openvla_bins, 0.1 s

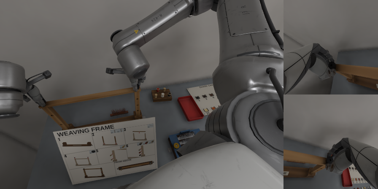R -26 -40 601, -1 66 75, 15 -74 66, 22, tips 15 31 133, 26 69 135, 7 70 135, -11 43 69. L -433 31 536, -1 66 75, 77 49 -42, 22, tips 16 -32 133, 26 -71 135, 6 -69 135, -11 -44 69. Base. Head -34 49. Camera 734, 0 -66 -75

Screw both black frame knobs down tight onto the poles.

128 128 128 128 155 160 17 128 128 128 128 128 128 128 128 128 128 128 127 128 128 128 128 153 156 16 128 128 128 128 128 128 128 128 128 128 128 127 128 128 128 128 128
